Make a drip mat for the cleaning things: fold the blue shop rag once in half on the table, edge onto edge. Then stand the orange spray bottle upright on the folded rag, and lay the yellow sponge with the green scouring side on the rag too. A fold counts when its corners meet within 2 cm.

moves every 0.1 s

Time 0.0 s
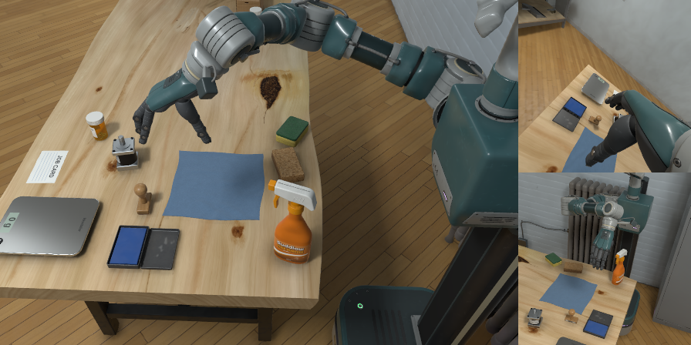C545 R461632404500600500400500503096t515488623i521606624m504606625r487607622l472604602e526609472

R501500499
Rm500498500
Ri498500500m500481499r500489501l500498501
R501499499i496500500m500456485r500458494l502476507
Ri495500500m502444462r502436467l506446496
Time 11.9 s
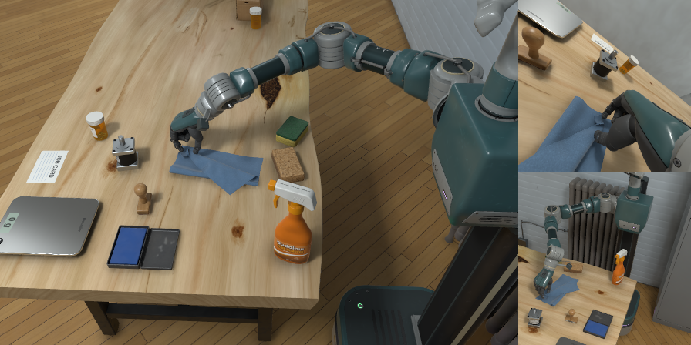C545 R451702474500600500402499521015t515526625i515568626m507543574r490541565l479539559e549642507

R503479497500501500500
R508477491500505500500
R514482484500509500500
R520490477500513500500
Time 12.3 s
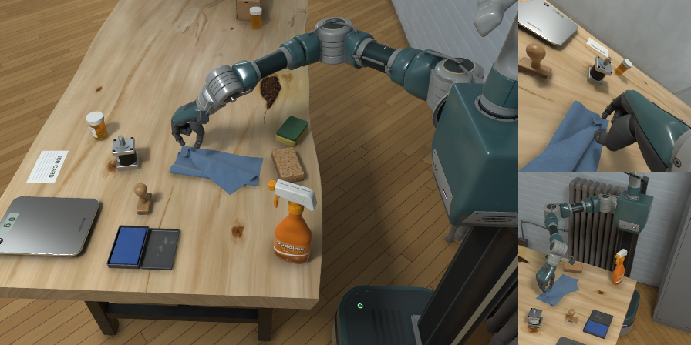C545 R454694471499600500404499527015t515526625i515568626m507543574r490540566l479539559e549639508

R524497473500515500500
R526500471500516499500
R527501471500517499500
R527501471500517500500
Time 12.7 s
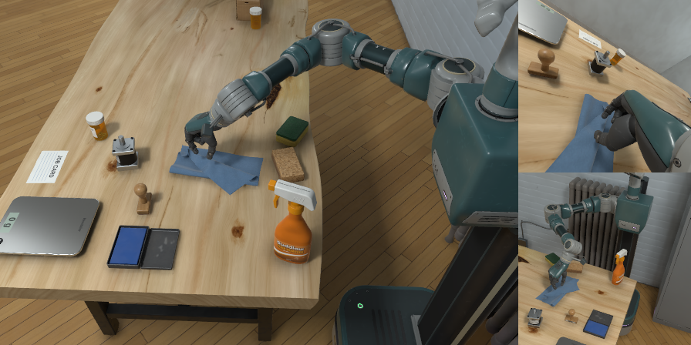C545 R464693459500600500413500549015t515526625i515568626m507543574r490540566l479539559e546640505

R526501471501516500500
R524501474501515499500
R521501477500513499500
R517501481500511499500
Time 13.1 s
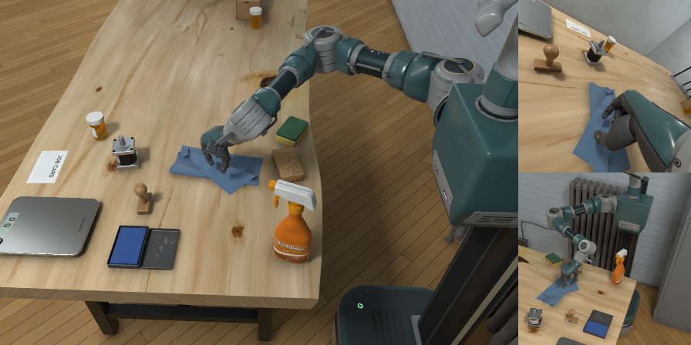C545 R474694449500600500426499567015t515526625i515568626m507543574r490540566l479539559e541641500

R513500485500508500500
R508500491500505500500
hold
hold
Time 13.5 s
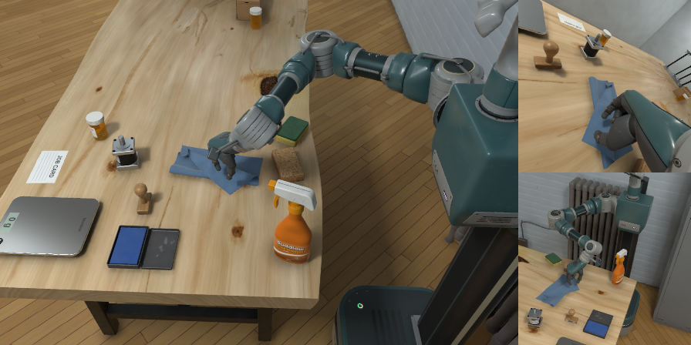C545 R478694445500600500431500573015t515526625i515568626m507543574r490540566l479539559e539642497

hold
R501509498500499500500
R501520497500498500500
R502524497
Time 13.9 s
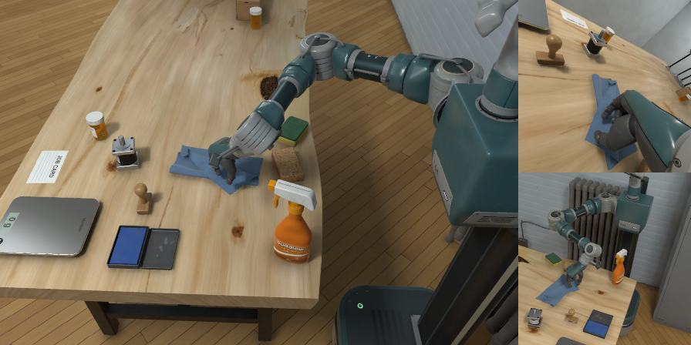C545 R478700444500600500430500572015t515526625i515568626m507543574r490540566l479539559e539644497

R502521497500499500500
R501517498
R501514499t500503500i500497500
R500508500t500505499i500495499m500500499
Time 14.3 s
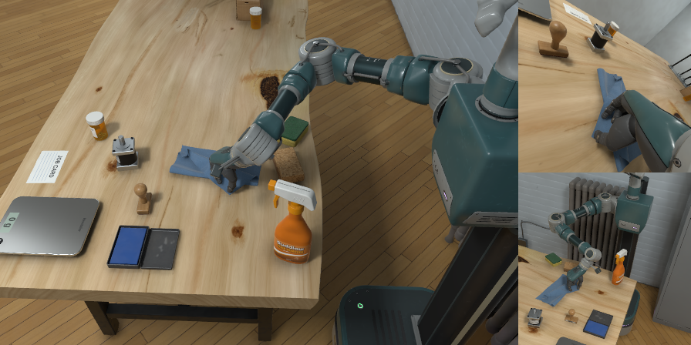C545 R478706444500600500430500571013t515527625i515567626m507543574r490540566l479539559e539647496

R500504500t500503500i500497500m499500500
R500504501t500503499i500497499
R500503501t501507498i501493498m500500499r500500499l500500499
R499504501t501513496i502488496m500500497r500500497l500500497
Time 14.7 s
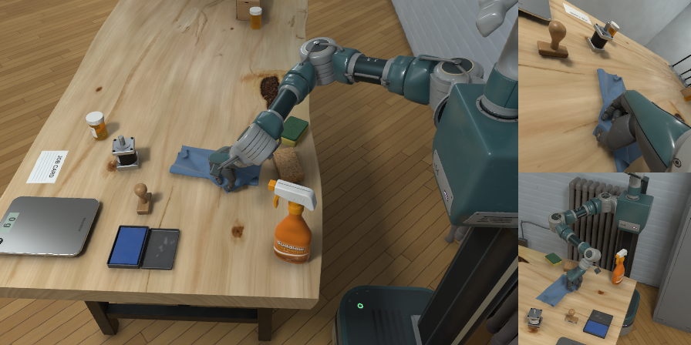C545 R477706444500600500430500571005t516532623i516561624m506543573r490540565l479539559e539647496

R499503501t501513497i502488497l501500497
R500502501m500500497r500500497
R500501502m500500497r500500497l501501498
R500501502t500506498i500495498m500500497l500500498
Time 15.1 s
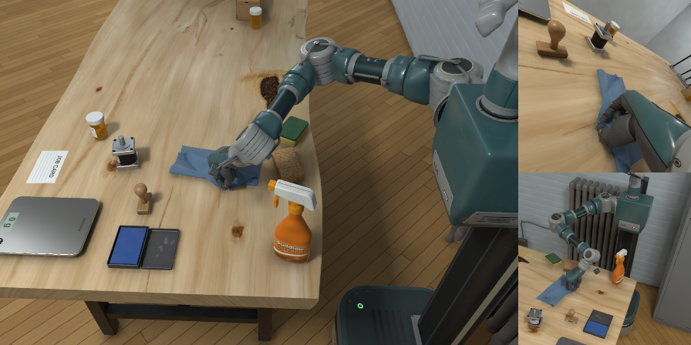C545 R476706445500600500430500571000t516539622i517554623m506543569r490540561l479540556e539647496

R499501502t500507498i500494498m500500497r500500497l500500498
Ri501494498m500500497r500501497l500500498
Rm500500497l500501498
R502496501i501493498m500500497r500501498l500501498
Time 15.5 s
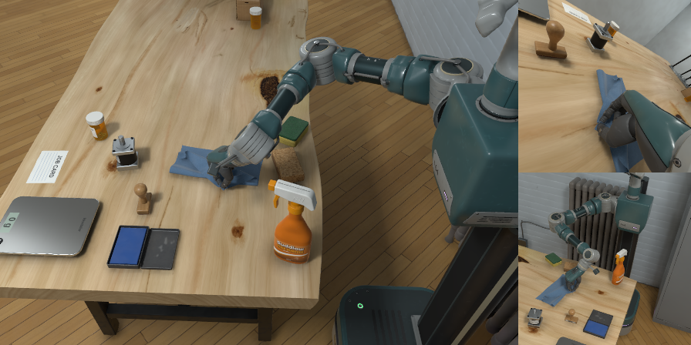C545 R476706446500600500430500571000t516539622i517554623m506544566r490541558l478540553e539647496

R503490502t501507498m500500497r500501498l500501498
R505485503500498500500m500501498
R507483505500497500500t500509497i501492497m500501498r500501499l500501499
R509482507500494500500t501509497m500501499r500501499
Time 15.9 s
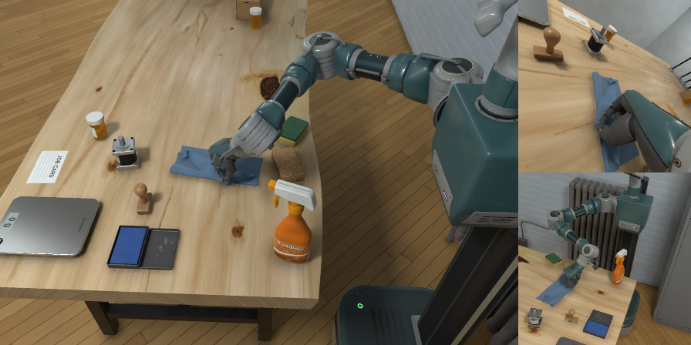C545 R478701448500600500428500569000t516539622i517554623m506545563r490542557l478541551e541645499

R510483510500492500500
R511486511500488500500r499501499
R511490511500484500500
R511495510500483500500
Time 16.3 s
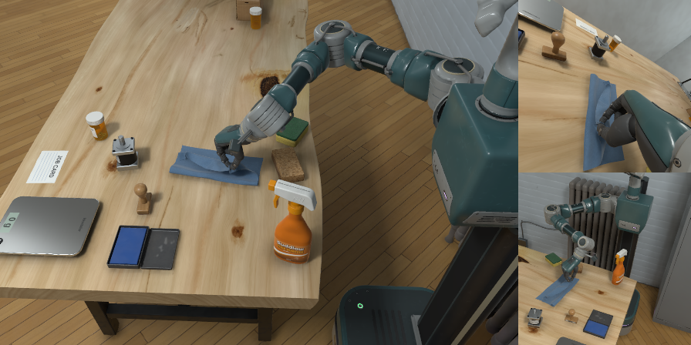C545 R482696453500600500416500554000t516539622i517554624m506545563r490543556l478542551e549641507

R511499509500483500500
R511501509500484500500
R511503509500485500500
R511506508500488500500
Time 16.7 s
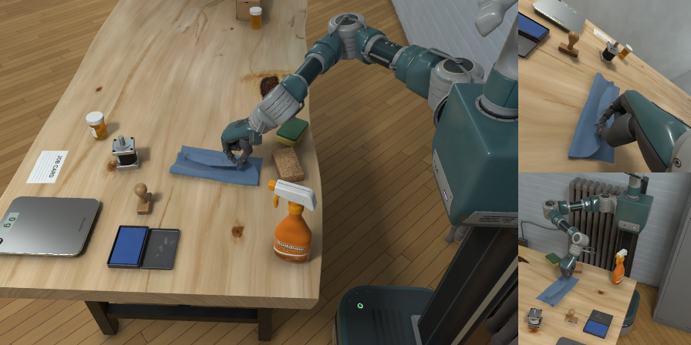C545 R487696457500600500406500533000t516539622i517554624m506545563r489543556l478542551e558640515

R512508508500490500500
R512509508500493500500
R512509507500495500500
R510509506500497500500
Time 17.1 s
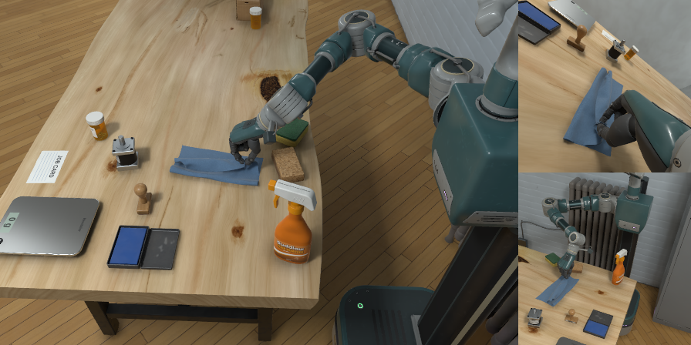C545 R491700460500600500403500524000t516539622i517554624m506545563r489543556l478542551e566640519

R509508505500497500500
R506504503
R503501501
hold
hold
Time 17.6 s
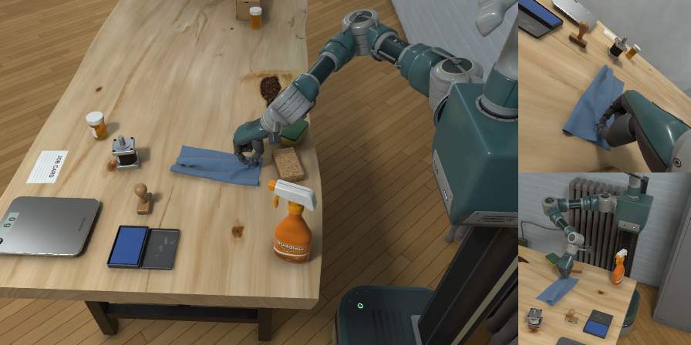C545 R493702462500600500402500522000t516539622i517554624m506545563r489543556l478542551e569640520

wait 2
Rt500507498i501494498m500500501r500500501
Rt500499500i500501500m500498503r500499502l501498502
Rt499490502i499510502m500498508r501498505l501497505
Rt499487502i498513502m500499509r500498508l501498508
Rm500500507r500499507
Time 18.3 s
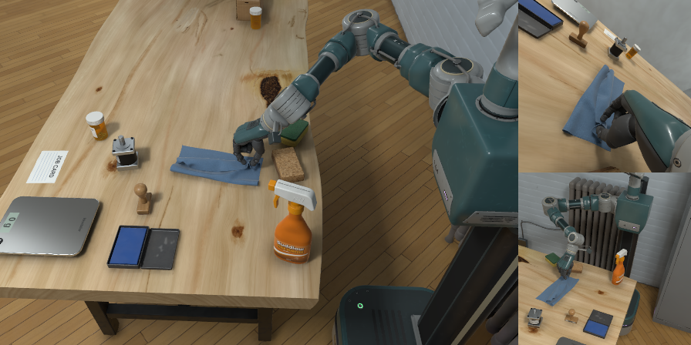C545 R493702462500600500402500522006t515532624i516562625m506543570r490540561l479539556e569640520

Rm500501504l500501503
Rr500500502l500500501
hold
hold
hold
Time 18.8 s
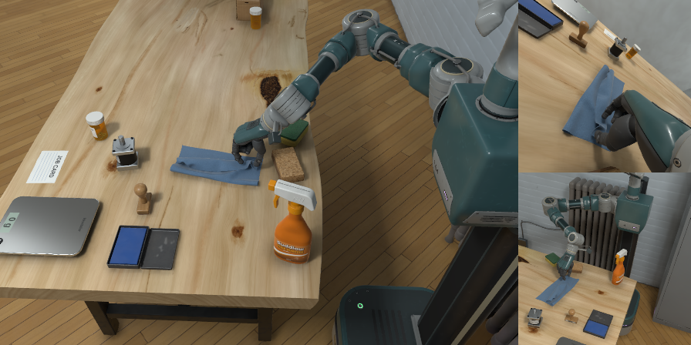C545 R493702462500600500402500522015t515526625i515568626m507544574r490540566l478539559e569640520

R498495499
R494487500
R491480501
R489477502
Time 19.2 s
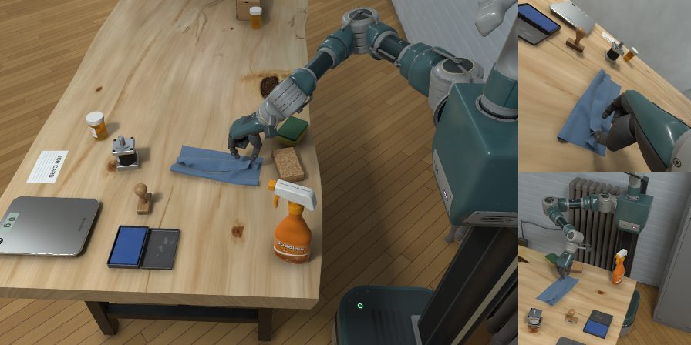C545 R490697462500600500402500522015t515526625i515568626m507544574r490540566l478539559e568639520

R491481502
R496490500
hold
hold
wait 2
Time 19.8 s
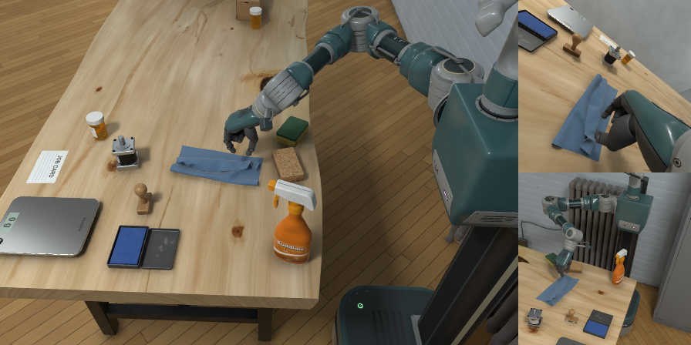C545 R488693463500600500402500522015t515526625i515568626m507544574r490540566l478539559e567637520

hold
R501500500
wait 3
Rt500498500i500503500m500500501
Rt500484502i500520499m499502508r500500506l501500501
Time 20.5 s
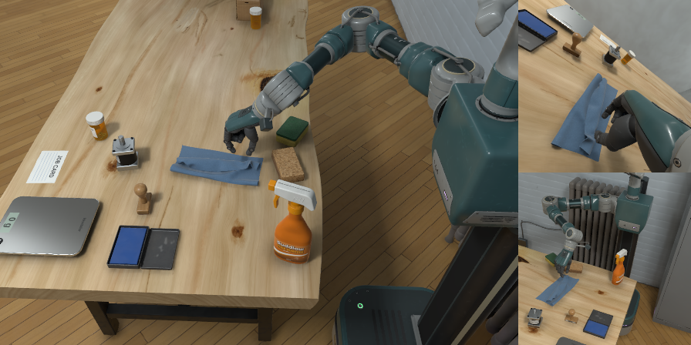C545 R488693463500600500402500522016t515525625i515569626m507544575r490540566l478539559e567637520

Rt497463498i499542493m497525534r499507527l501500515
Rt498449488i503550486m496564539r495545548l497521541
Rt499455482i505538485m497580523r495581535l490560540
Rt500472484i506520490m499560503r496577513l490584509
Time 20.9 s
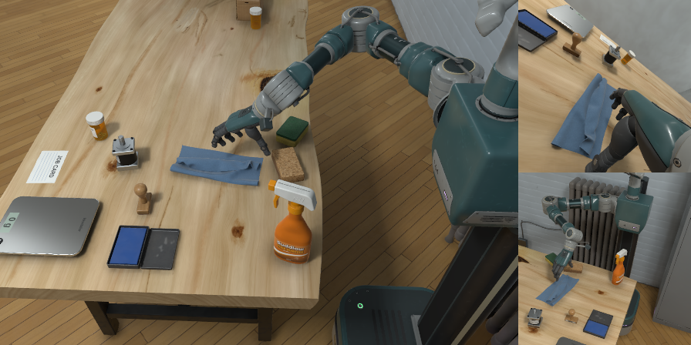C545 R488693463500600500402500522096t513472614i518622613m502612615r484597616l473575606e567637520

Rt502487490i504511493m502527494r501545494l492563488
Rt503494494m502511495r503517492l498531480
Ri501504497m501506497r503510495l501508491
hold
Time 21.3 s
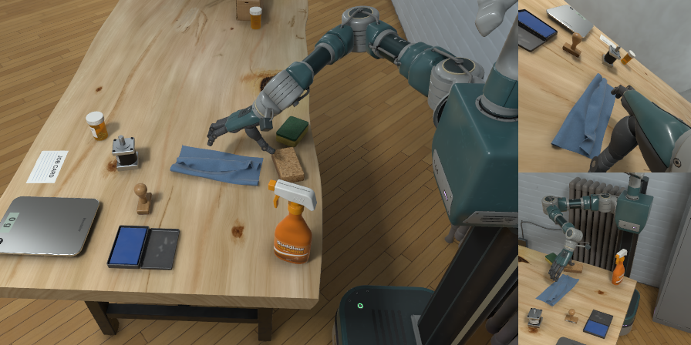C545 R488693463500600500402500522096t515464606i521630607m504630609r487629606l469622587e567637520

R495502495500499500500r501504498l500503496
R485506488500496500500
R475510481500493500500
R469512477500492500500
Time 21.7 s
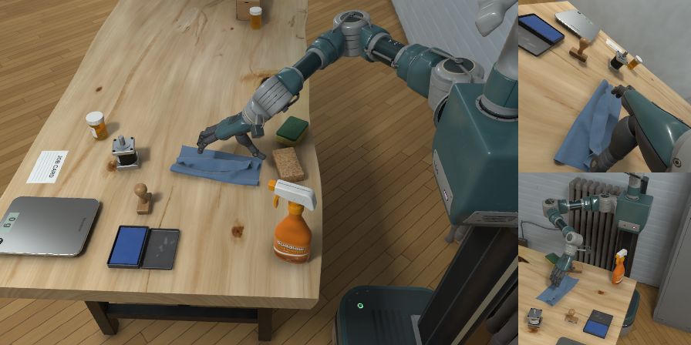C545 R480696458500600500401500515096t515464606i521630607m504630608r488631605l470623586e562639517

R469513477500492501500
R472513479500492501500
R480514486500494501500e483503487
R489517493e491505492
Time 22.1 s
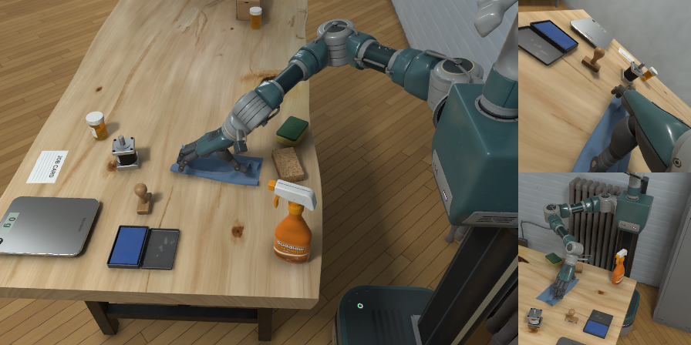C545 R469703450500600500400500505096t515464606i521630607m504630608r488631605l470623586e551641509

R497518500500499501500
R502517505
R503511510
R504505513
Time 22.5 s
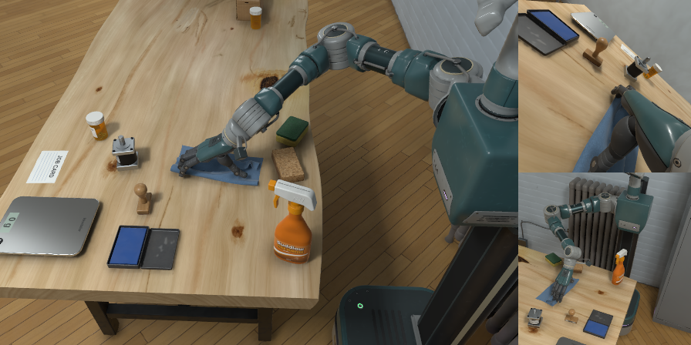C545 R469709453500600500400500505096t515464606i521630607m504630608r488631605l470623586e552644509

R504501515
R505499516
R505499516
R505499516
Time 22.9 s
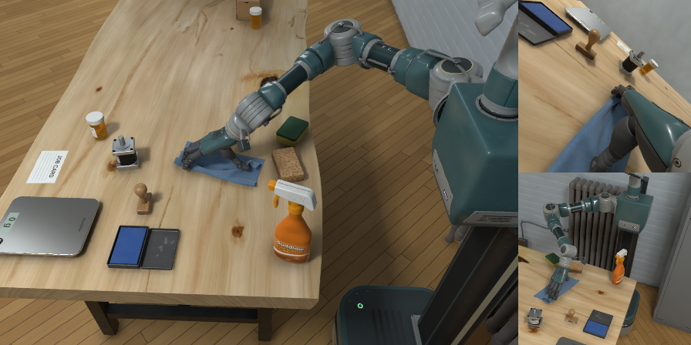C545 R471709460499600500400499504096t515464606i521630607m504630608r488631605l470623586e557643513

R505499516
R505499516
R504500516
R504500516
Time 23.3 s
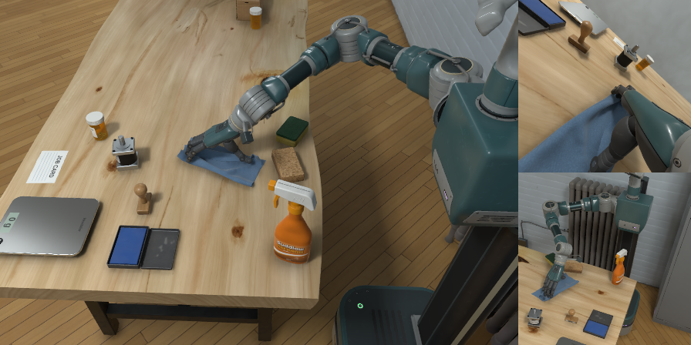C545 R473709468499600500400499504096t515464606i521630607m504630608r488631605l470623586e561642516

R505499516
R505499516
R505499516
R504499516
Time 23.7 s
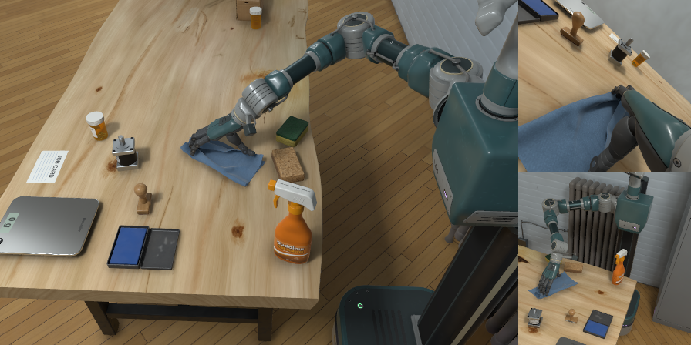C545 R474709475500600500400500504096t515464606i521630607m504630608r488631605l470623586e566641519

R503493512
R502483506
R502472501
R501465500
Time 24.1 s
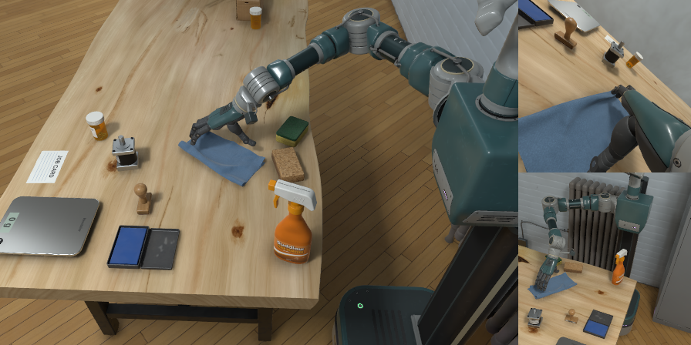C545 R475701478499600500400499505096t515464606i521630607m504630608r488631605l470623586e569639520

R501464499
R500468499
R501478499
R501490499
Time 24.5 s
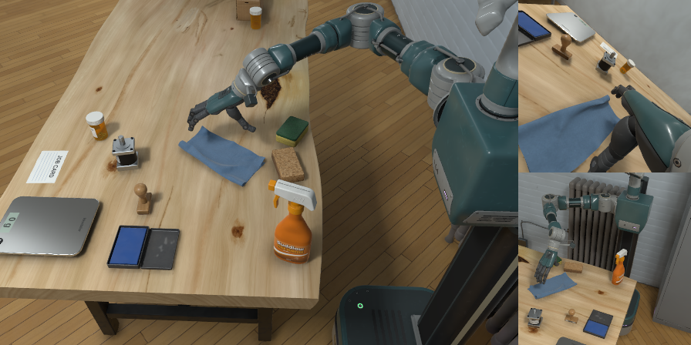C545 R475690478500600500400500505096t515464606i521630607m504630608r488631605l470623586e570635521

hold
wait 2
Rt500502502i500497503m500499501
Rt500508508i500490509m500493506r500496503l500501499
Rt501516513i500482514m500485512r500492507l501496505
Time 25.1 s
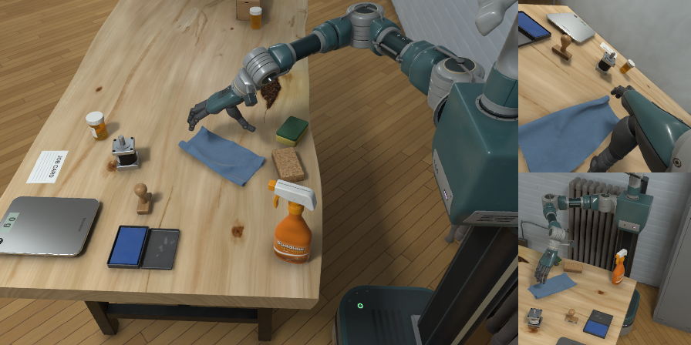C545 R475690478500600500400500505096t515466609i521627610m504629610r488630605l470623586e570635521

Rt498519513i500481513m500482513r500483513l501491509
Rt501516510m500488509r500481513l502483515
Rt501510505i500491504m500489506
Rt500505502r500491505l501491507
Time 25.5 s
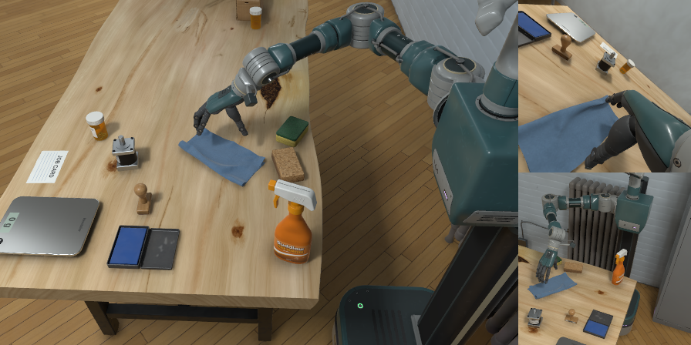C545 R475690478500600500400500505096t516486622i521608623m504611623r488611620l471609599e570635521

hold
Rl500498501
hold
hold
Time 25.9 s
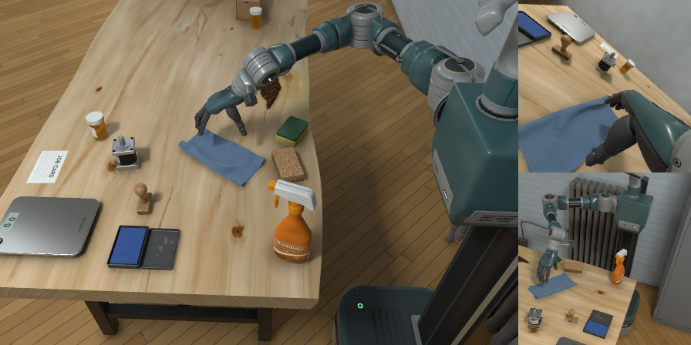C545 R475690478500600500400500504096t515488623i521606624m504607625r488607622l472604602e570635521

R505490490500496500500t500508501i500492501m500495500r500496500l500497502
R510481480500492500500t500514501i500486501m500490500r500490500l501493504
R515472471500489500500t500516501i500485501m500487500r500488500l501492505
R518469467500487499500t500513500i500488500m500487500r500489500l501493503e499488501
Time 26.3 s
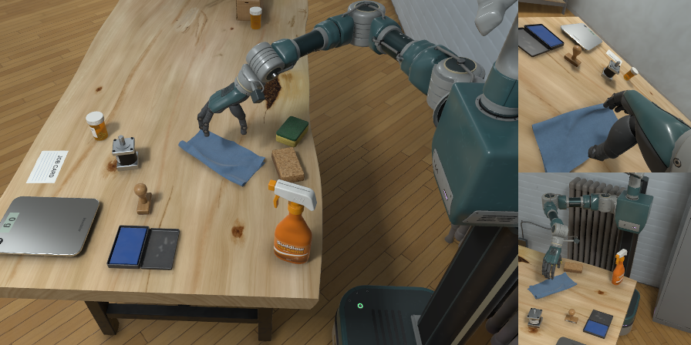C545 R478683471500600500400500495079t515501624i521592625m504597625r488598622l472599605e570634521

R519465463500485500500t500506500i500495500m500487500r500489500l500492503
R519464461500484500500t500506500i500495500m500494500r500489500l500490503
R520463461500484500500i500496500m500495500r500495500l499494501
R520463461500484499500t500505500i500498500m500501500r500496500l499498500
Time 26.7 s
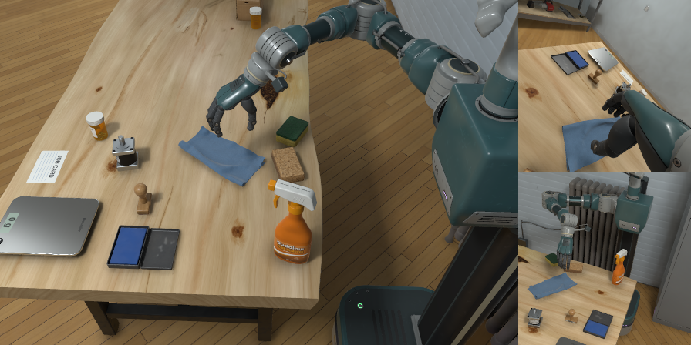C545 R486668455499600500404499473061t515509624i521585625m504586625r488585622l473584611e568629520

R520463461500484499500t501509500i500497500m500499500l499502499
R520464460500483500500t500501500i500499500l499503498
R521467459500483500500t500498500m500497500l499504498
R522469457500482500500l499504498
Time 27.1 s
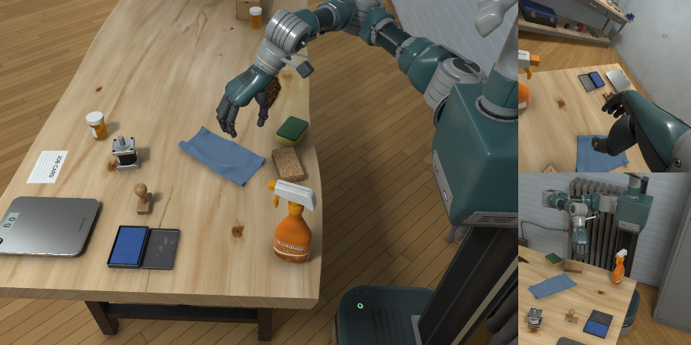C545 R495653439500600500413500450056t515513624i521583625m504585625r488584622l473582611e562624517

R523473455500482500500l499504498e481486487
R523477454500481499500l499503498e479487485
R524481454500481499500l499503498e478487482
R524485454499481500500l499503498
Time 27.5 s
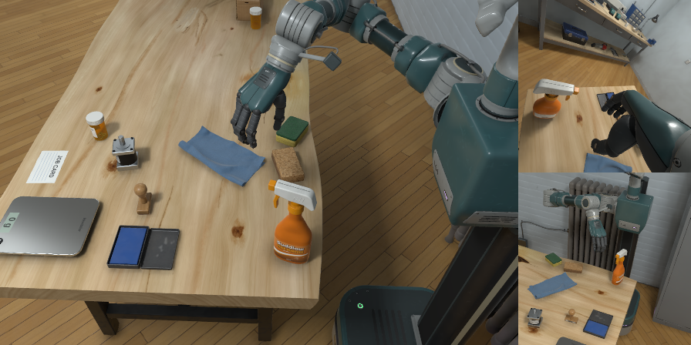C545 R504643420500600501430501428057t515511624i521583625m504584625r488584622l473582611e552618510

R524489454499481500500l499504498
R523493455500481500500l499504498
R522496457500483500500l499504498
R520498461500485500500l499503498
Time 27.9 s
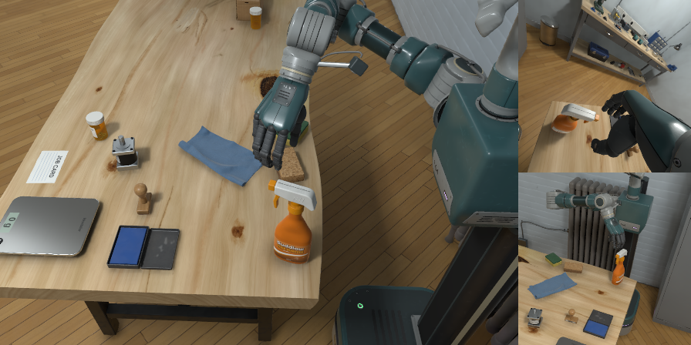C545 R514640402499600501452500412057t515511624i521583625m504584625r488584622l473582611e542615499

R517500468499487499500l499503498
R512500476499490499500l499503498e489498485
R507500487500495500500l499504498
Rl499504498
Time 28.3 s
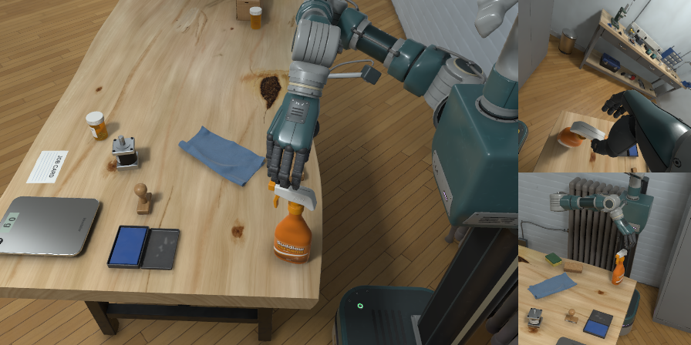C545 R519640391500600500466500406057t515511624i521583625m504584625r488584622l473582611e536613492

R502500499500500500500l499504498
Rl499504498
R501501499l499503498
R501509500500499500500l499503498
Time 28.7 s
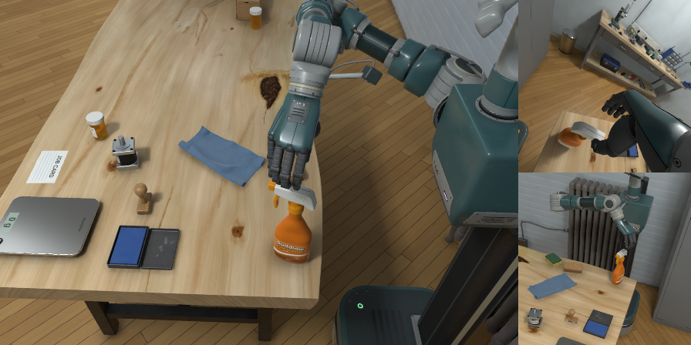C545 R519640391500600500466500406057t515511624i521583625m504584625r488584622l473583611e536613492

R502518501500498500500l500503498
R503523501500498500500l499504498
R502522501500498500500l499504498
R502520500l499504498
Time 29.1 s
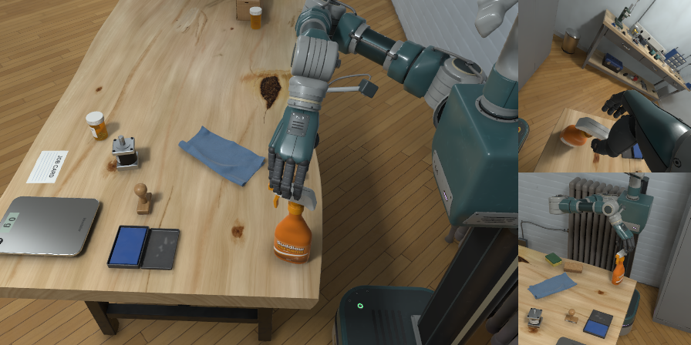C545 R519648392500600500468500405057t515511624i521583625m504584625r488584622l473582611e537619494

R502518500
R502516499l499503498
R501513499l499503498
R501507499l499503498
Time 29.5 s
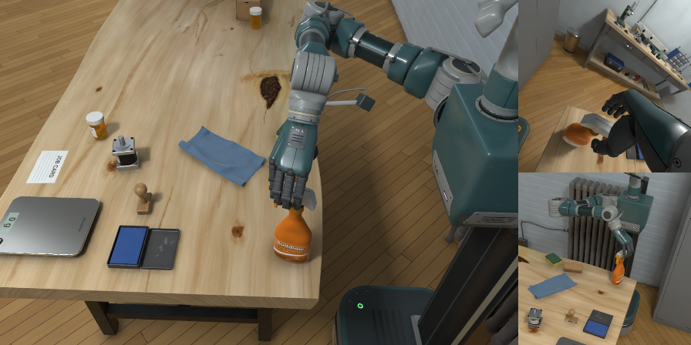C545 R520655392500600500469500405057t515511624i521583625m504584625r488584622l473582611e537623495

Rl499504498
R501500499l499504498
Rt500503500i500497500m500497500r500497500l499506498
Rt500505500i500495500m500495500r500495500l499504498
Rt500505500i500495500l499503498
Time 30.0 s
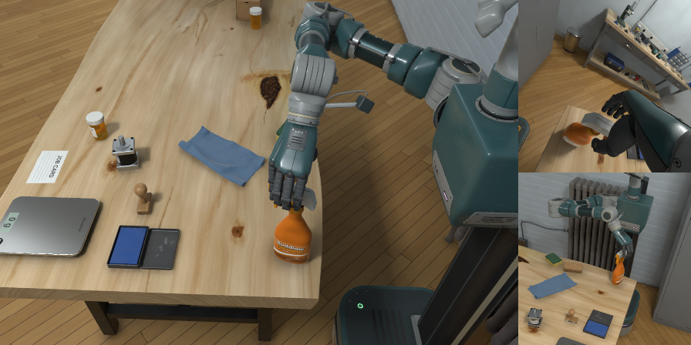C545 R520656392500600500469500405053t515513624i521580625m504581625r488581622l473583611e537623495

Rt500505500i500495500m500495500r500495500l499502498
Rt500504500i500495500m500495500r500495500
Rt500504500i500495500m500495500r500495500
Rt500504500i500495500m500495500r500495500l500497499
